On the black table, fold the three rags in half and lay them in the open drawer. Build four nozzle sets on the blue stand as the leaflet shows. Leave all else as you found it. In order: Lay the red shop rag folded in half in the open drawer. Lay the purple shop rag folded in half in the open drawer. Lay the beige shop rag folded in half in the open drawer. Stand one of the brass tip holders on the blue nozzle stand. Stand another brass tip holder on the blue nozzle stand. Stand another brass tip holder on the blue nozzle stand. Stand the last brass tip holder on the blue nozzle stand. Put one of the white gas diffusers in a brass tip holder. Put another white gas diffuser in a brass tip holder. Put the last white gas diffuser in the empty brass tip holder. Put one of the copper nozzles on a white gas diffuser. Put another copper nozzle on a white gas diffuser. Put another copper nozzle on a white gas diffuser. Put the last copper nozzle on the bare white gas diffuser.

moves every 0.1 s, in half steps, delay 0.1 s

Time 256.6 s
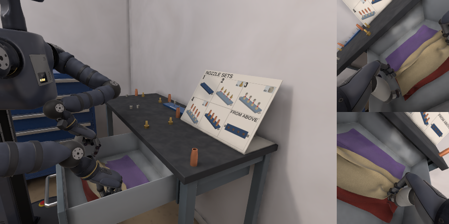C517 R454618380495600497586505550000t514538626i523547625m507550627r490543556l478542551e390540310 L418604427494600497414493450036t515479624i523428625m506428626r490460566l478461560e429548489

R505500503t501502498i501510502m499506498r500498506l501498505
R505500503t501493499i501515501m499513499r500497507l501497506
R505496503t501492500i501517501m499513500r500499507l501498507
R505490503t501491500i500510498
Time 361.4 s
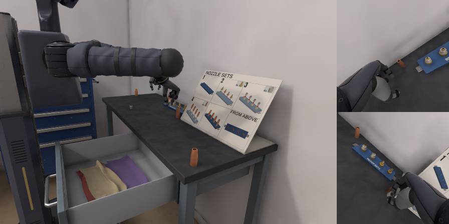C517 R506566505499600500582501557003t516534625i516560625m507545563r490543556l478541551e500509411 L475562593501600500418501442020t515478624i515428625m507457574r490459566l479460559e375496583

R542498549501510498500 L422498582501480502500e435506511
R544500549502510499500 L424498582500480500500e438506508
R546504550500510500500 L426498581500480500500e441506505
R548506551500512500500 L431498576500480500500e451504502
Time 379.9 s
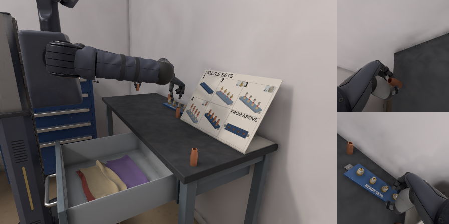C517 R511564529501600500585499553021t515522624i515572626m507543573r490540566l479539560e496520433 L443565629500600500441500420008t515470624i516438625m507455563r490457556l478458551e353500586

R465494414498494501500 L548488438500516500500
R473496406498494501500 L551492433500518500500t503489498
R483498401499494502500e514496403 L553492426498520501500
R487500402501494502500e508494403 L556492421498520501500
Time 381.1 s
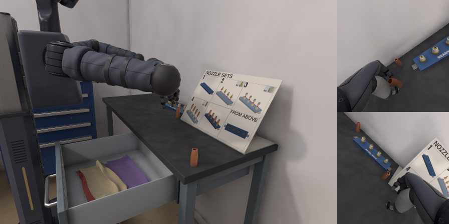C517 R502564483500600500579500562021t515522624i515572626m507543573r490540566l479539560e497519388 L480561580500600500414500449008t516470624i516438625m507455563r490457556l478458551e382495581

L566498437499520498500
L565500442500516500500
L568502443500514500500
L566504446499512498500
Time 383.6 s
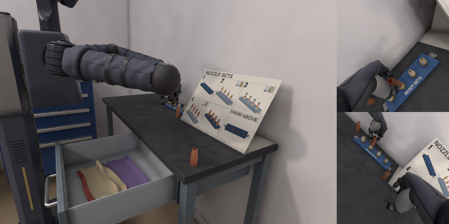C517 R502564483500600500579500561021t515522624i515572626m507543573r490540566l479539560e497519388 L512568552500600499404500474008t516470624i516438625m507455563r490457556l478458551e412502565

hold
hold
L498504501
L498508501
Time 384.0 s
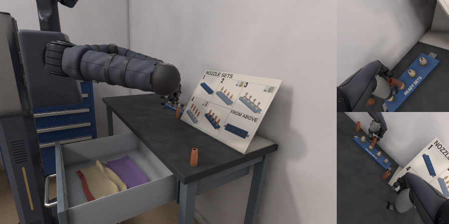C517 R502564483500600500579500561021t515522624i515572626m507543573r490540566l479539560e497519388 L512569552500600499404500474008t516470624i516438625m507455563r490457556l478458551e412502565

L498514501
L500514500
L500510500
L500502500
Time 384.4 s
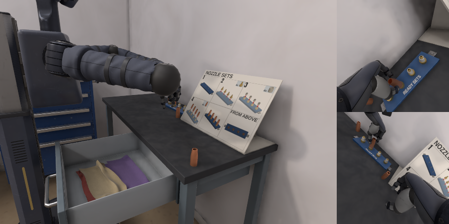C517 R502564484500600500579500561021t515522624i515572626m507543573r490540566l479539560e497519388 L512572552500600499404500474008t516470624i516438625m507455563r490457556l478458551e412503565

hold
hold
L500502500t502481494i502516495
L500506500t503478492i503519493
L500508500t503477492i504521493
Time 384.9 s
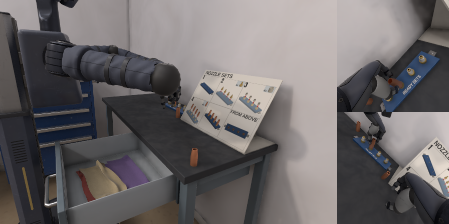C517 R502564483500600500579500562021t515522624i515572626m507543573r490540566l479539560e497519388 L512572552500600499404500474007t516469624i515438625m507455563r490457556l478458551e412504565

L500506500t502478492i504522492
hold
L499506498501502502500
hold
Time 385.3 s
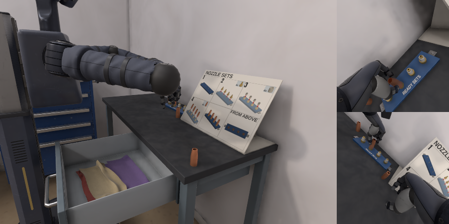C517 R502564483500600500579500562021t515522624i515572626m507543573r490540566l479539560e497519388 L512572552500600500403500474007t516469624i516438625m507455563r490457556l478458551e413504565

L498506501
hold
L498510501
L498512501
L498512501
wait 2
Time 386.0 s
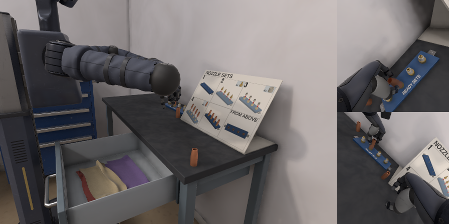C517 R502564483500600500579500561021t515522624i515572626m507543573r490540566l479539560e497519388 L512572552501600500403500474007t516468624i516438625m507455563r490457556l478458551e413504565

L498506501t503481493i502519493
L498500501t503483494i502517494
L498496501t503485495i502516495
L500492500i502515495
L500492500t502486496i502514496
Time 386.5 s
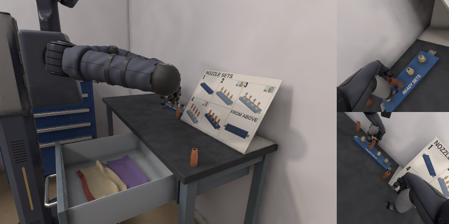C517 R502564484500600500579500561021t515522624i515572626m507543573r490540566l479539560e497519388 L512572552500600500403500474007t517469624i515437625m507455563r490457556l478458551e412504565

Lt501486496
Lt500487496i502514496
hold
hold
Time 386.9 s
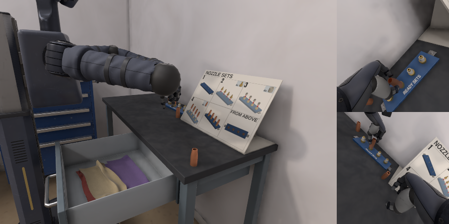C517 R502564484500600500579500561021t515522624i515572626m507543573r490540566l479539560e497519388 L512571552500600500403500474008t516469624i515437626m507456563r490457556l478458551e412504565

L500500500
L500504500t501488497i502513496
L499506498
L499506498
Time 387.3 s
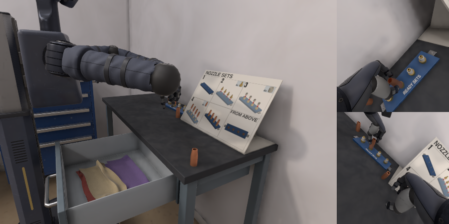C517 R502564483500600500579500561021t515522624i515572626m507543573r490540566l479539560e497519388 L512572552500600500403500474008t516469624i515437626m507456563r490457556l478458551e412504565

hold
hold
Lt501490497i502510497
Lt500497499i500503499
Lt500501500i500499500
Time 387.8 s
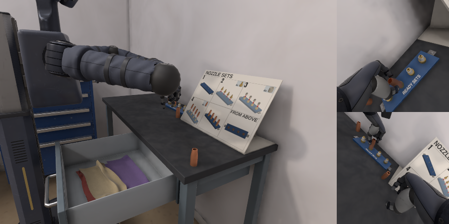C517 R502564483500600500579500562021t515522624i515572626m507543573r490540566l479539560e497519388 L512572552500600500403500474008t516470624i515437625m507456563r490457556l478458551e412504565

L500500500t500502500i499498500
Lt500503500i500497500
Lt500504500i500496500
Lt500506500i500494500m500499504r500501502l500501501
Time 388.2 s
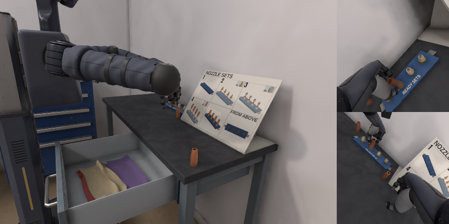C517 R502564483500600500579500561021t515522624i515572626m507543573r490540566l479539560e497519388 L512572552500600500403500474013t516473624i515434626m507456563r490457556l478458551e413504565

Lt500504500m500501506r500502506l501502505
Lm499500506r500501505l500501504
R502498493 L498496501m499500506r500501503l500501503
R507498478500506500500 L498484501m500500505r500500502l500500502
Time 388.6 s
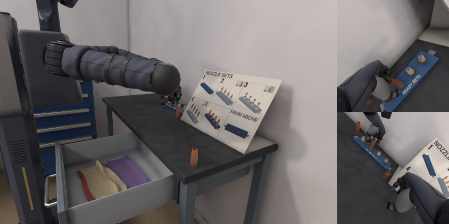C517 R502564483500600500579500561021t515522624i515572626m507543573r490540566l479539560e497519388 L512572552500600500403500474020t515477624i515429626m506456569r490459561l478460555e412504565

R513494453500512500500 L500470500m500501504r500500502e499476498
R520492427500518500500 L500458500m500501503r500500502l500500502e496470499
R526490411502522499500 L499456502502500499500r500500502l500500502e494476502
R527492404500524500500 L495464514503502497500r500500502
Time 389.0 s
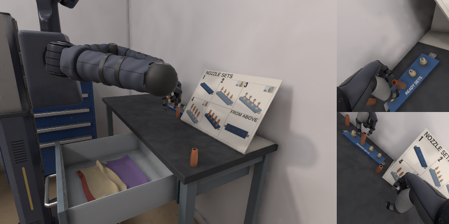C517 R506563469500600500586500551021t515522624i515572626m507543573r490540566l479539560e493517375 L512564552500600500403500474019t515477624i515429626m506457574r490459564l478460558e412499565

R525494405500524500500 L490478532505504497500r500500502
R523496405501526502500 L485484562509506496500l501500501
R522498403499526502500 L480490584509508496500r500501501
R521500399498524501500 L479498588509506496500
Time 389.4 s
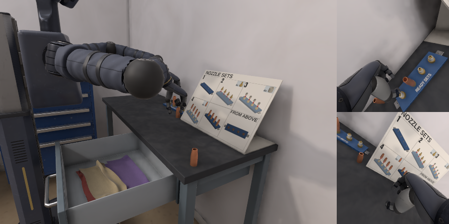C517 R511562448500600500594500534021t515522624i515572626m507543573r490540566l479539560e483515358 L510561564503600506402504479019t515477624i515429626m506457574r490459566l479460559e406499570

R521500397499522498500 L481504586509506494500l500501501e469510523
R522500393500522500500 L481508586509506496500e472508518
R521500391498524501500 L482512583509506496500
R519502392498524501500 L484516574507504496500
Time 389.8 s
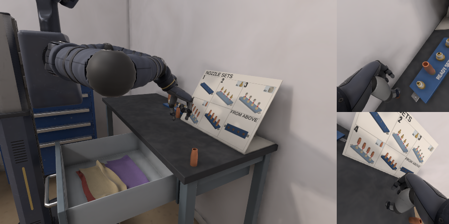C517 R515562426500600500598500518021t515522624i515572626m507543573r490540566l479539560e468510343 L506562583507599512402509483019t515477624i515429626m506457574r490460566l479461560e400502574

R516502395500522500500 L489522561507504496500
R517502398500524500500 L491528546505502497500
R518502402500524500500e438486467 L493536531
R518504411500524500500 L498538517
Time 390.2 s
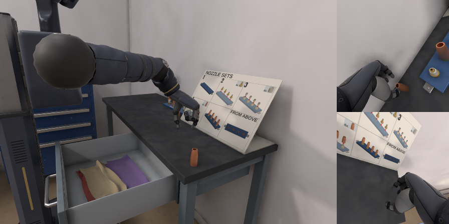C517 R518562404500600500600500501021t515522624i515572626m507543573r490540566l479539560e452505334 L504568593510598515402512485019t515477624i515429626m506457574r490460566l478461560e398507575

R517508423500522500500 L500540506
R515518432498520501500 L500538500
R515522445498516501500 L500532500
R513524462500512500500 L500524500
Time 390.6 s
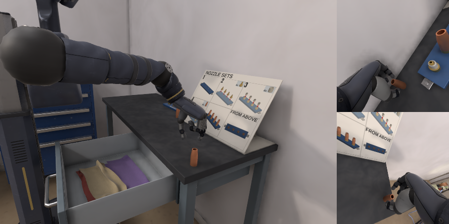C517 R521565389500600500599500486021t515522624i515572626m507543573r490540566l479539560e445504331 L504576594510598515402512486019t515477624i515429626m506457574r490460566l478461560e399511575

R510520475 L500516500
R503512489
hold
L500500500
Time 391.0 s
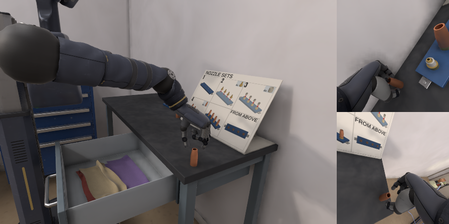C517 R523568386500600501599500484021t515522624i515572626m507543573r490540566l479539560e444503331 L504578594510598515402512485019t515477624i515429626m506457574r490460566l478461560e399512575

R500500500498502501500
hold
hold
R500506500 Lt500495500i500506500
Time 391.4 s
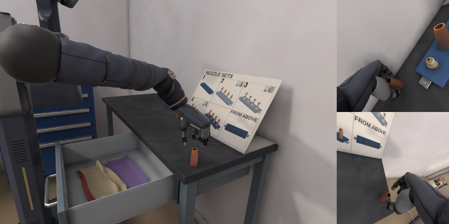C517 R523568386499600500599500483021t515522624i515572626m507543573r490540566l479539560e445503331 L505578594510598515402512485019t515477624i515429626m506457574r490460566l478461560e400512575

R500512500 L499498498
R500522500 Li500506500
R500528500 L500500500t499496500i500506500
R502530501 Lt499496500i500506500
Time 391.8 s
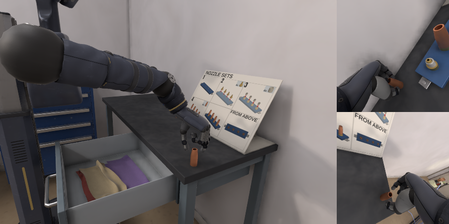C517 R523573386500600500598500483021t515522624i515572626m507543573r490540566l479539560e446503331 L505578594510598515402512485010t515472624i515436626m506457574r490460566l478461560e400512575

R502530501 Li501507500
R500524500 Lt500497499i501505498l500500499
R500518500 Lt501492498i502509497m500500498r500499498l501499498
Lt502487496i502513495m500500497r500500497l501500497
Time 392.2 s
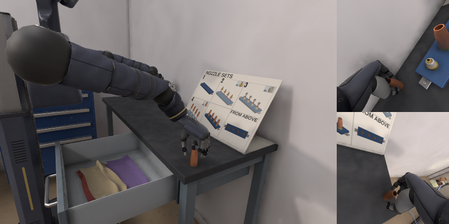C517 R523578386499600500599500483021t515522624i515572626m507543573r490540566l479539560e448504332 L505578594510598515402512485009t515472624i516438626m506457574r490460565l479461559e400512575

Lr500500497l501499497
Lt502486496m500500497r500500497
Lm500500497r500500497l501500498
Rt500505500i500494500 Li502513496m500500497r500500497l500500498
Ri500493500
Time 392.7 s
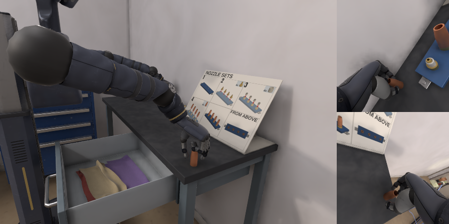C517 R523578386500600500599500483021t515522624i515572626m507543573r490540566l479539560e448504332 L505578594510598515402512485008t515471624i516439625m506457570r490460561l479460556e400512575

Rt500505500i500493500 Lm500500497r500500497l500500498
Rt500505500i501493500
Rt500505500i501493500 Lm500500497r500499498l500499498
Rt500505500i501493500
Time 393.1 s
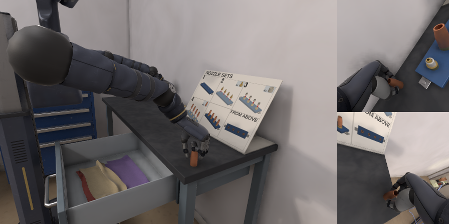C517 R523578386500600500599500483010t515528625i515563626m507543574r490540566l479539560e448504332 L505578594510598515402512485008t515471624i516438625m506457566r490460558l479460553e400512575

Rt500502499i500495498 Lm500500497r500499499l500499498
Rt500507498i501490497m500500499r500500499l500500499
Rt501512496i502486495m500500497r500500497l500500497 Lm500499498r499499499l500499499
Rt501515496l501500497
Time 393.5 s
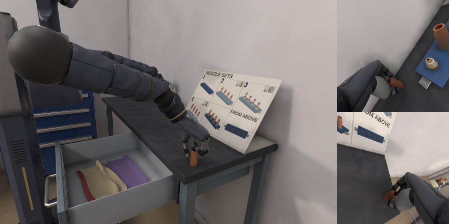C517 R523578386500600500598500483009t515528625i515561626m507544573r490540565l479539559e448504332 L505578594510598515402512485008t515471624i516438625m507456563r491459557l478459551e400512575

Ri502486495m500500497r500500497
Rm500500497r500500497l501501497 Lm500499500r500499499
Rm500500497
Rm500500497r500500497
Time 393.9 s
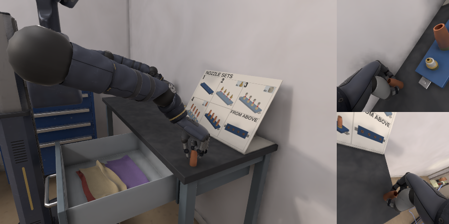C517 R523578386500600500599500483008t515529624i515560626m507544568r491540560l479540554e448504332 L505578594510598515402512485009t515471624i516438625m507455563r490458556l478458551e400512575

Rm500500497r500500497l500500498
hold
Rt502514496m500500497r499501498l500500498
hold
hold
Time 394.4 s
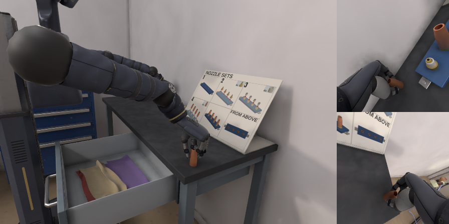C517 R523578386500600500599500483008t515529624i515560626m507544565r490540558l479540552e448504332 L505578594510598515402512485009t515471624i516438625m507455563r490458556l478458551e400512575

R498490501m500501498r500501499l500501499 L500492500
R498480501 L500484500
R498470501500498500500 L498474499
R497464505500496500500r500501499l500501499 L497466497
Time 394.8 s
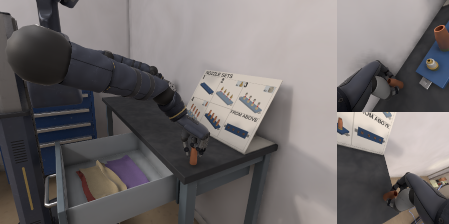C517 R523576386499600500599500483009t515529624i515560626m507545563r490541557l478541551e447503331 L505576594510598515402512485009t515471624i516438625m507455563r490458556l478458551e399511575

R492460527502492499500e495496497 L499458490e495470503
R486462551500486500500e511512503 L501456479500498500500
R484472566500484500500 L500460469500496500500
R484482572500484500500 L502468458500494500500t503486496i501512496r500499499
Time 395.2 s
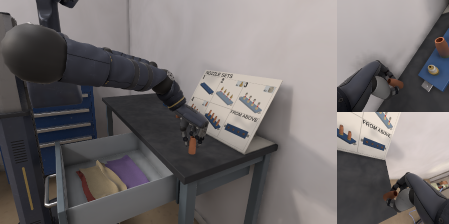C517 R521568393500600500600500490009t515529624i515560626m507545563r490542556l478542551e449505332 L504568591510598515402512485009t515471624i516438625m507455563r490458556l478458551e398505576

R482490573500480500500 L501480450500494500500
R482494573500478500500 L504488443500494500500
R482494575500478500500 L503494439500494500500
R481496577500478500500 L504494437500494500500e514482490
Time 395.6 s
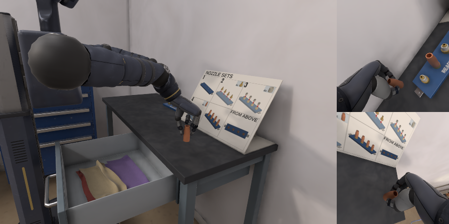C517 R517565411500600500600500507009t515529624i515560626m507545563r490542556l478542551e458507336 L505563578509598516403513480009t516471624i515438625m507455563r490457556l478458551e399501575

R481496579500478500500 L504498443501494502500
R481496579502478499500 L502498452501494502500
R480496584502478499500 L501504463
R479496586500478500500 L501506471500496500500
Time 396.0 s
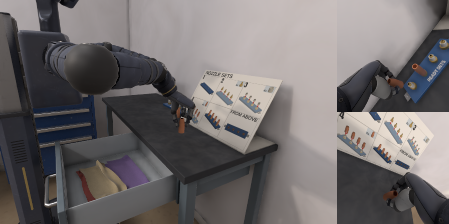C517 R514565426500600500598500521009t515529624i515560626m507545563r490542556l478542551e469510344 L505563568508598517404512476009t517471624i515438625m507455563r490457556l478458551e401499573

R480496590500476500500 L499510482
R480498590500476500500 L501510487
R479498592500478500500e559510567
R478498597500478500500
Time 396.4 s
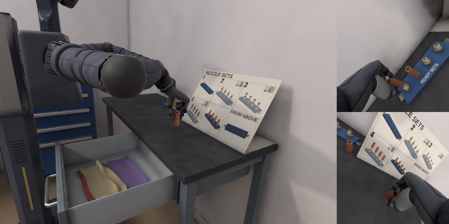C517 R510565445500600500593500538009t515529624i515560626m507545563r490542556l478542551e482514356 L505565565508598517404512474009t517471624i515438625m507455563r490457556l478458551e403500572

R479496601502478499500
R477498601502478501500
R477498603500478500500
R477500603500478500500 Lt501487496
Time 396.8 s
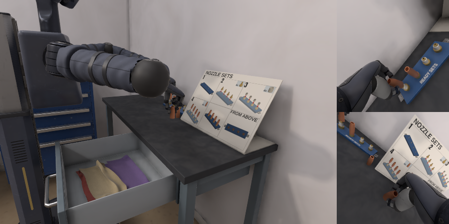C517 R506564466500600500585500552009t515529624i515560626m507545563r490542556l478542551e493517375 L505565565508598517404512474009t517471624i515438625m507455563r490457556l478458551e403500572

R479498588500482500500
R484498564502488499500
R492498533502494499500
hold
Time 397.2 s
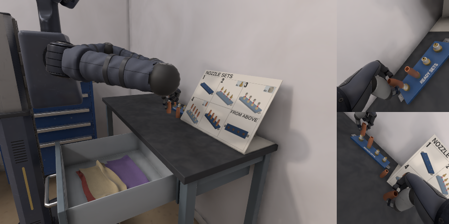C517 R502564483500600500579500562009t515529624i515560626m507545563r490542556l478542551e497519388 L505565565508598517404512474009t516471624i515438625m507455563r490457556l478458551e403500572

hold
hold
L496502501
L496504501
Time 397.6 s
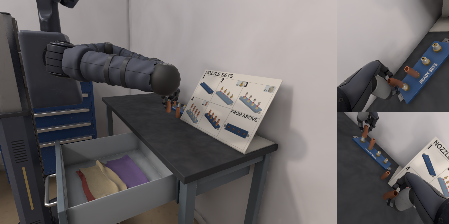C517 R503564483500600500579500562009t515529624i515560626m507545563r490542556l478542551e497519388 L505565565508598517404512475009t516471624i515438625m507455563r490457556l478458551e402500572

L496508501
L498508501
L500508500t500487496
L500506500
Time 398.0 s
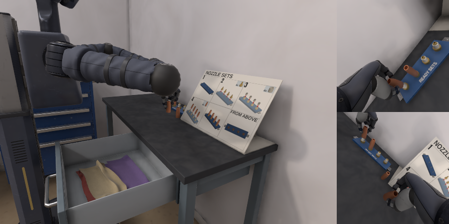C517 R503564483500600500579500562009t515529624i515560626m507545563r490542556l478542551e497519388 L505567565508598517404512474009t516471624i515438625m507455563r490457556l478458551e402501572

L499506498
L499506498
hold
hold
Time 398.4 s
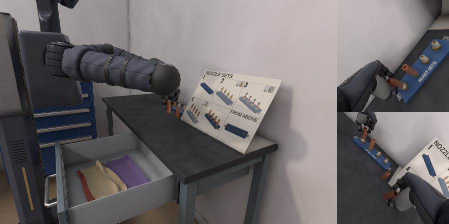C517 R503564483500600500579500562009t515529624i515560626m507545563r490542556l478542551e497519388 L505568565508598517404512475009t515470624i515438625m507455563r490457556l478458551e403501572

hold
L498504501
L498508501
L500512500
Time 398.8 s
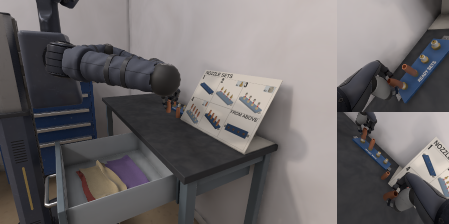C517 R503564483500600500579500562009t515529624i515560626m507545563r490542556l478542551e497519388 L505569565508598517404512475009t515470624i515438625m507455563r490457556l478458551e403502572

L500512500
L500510500e500502500
L500508500e501496498
Re501494502 L500508500
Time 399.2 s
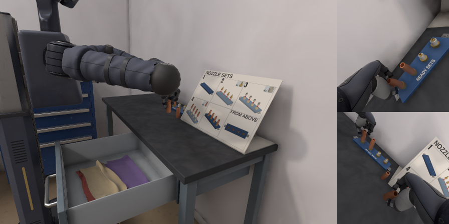C517 R503564484500600500579500562009t515529624i515560626m507545563r490542556l478542551e497519388 L505572565508598517404512475009t515470624i515438625m507455563r490457556l478458551e403502572

L500508500
hold
hold
hold
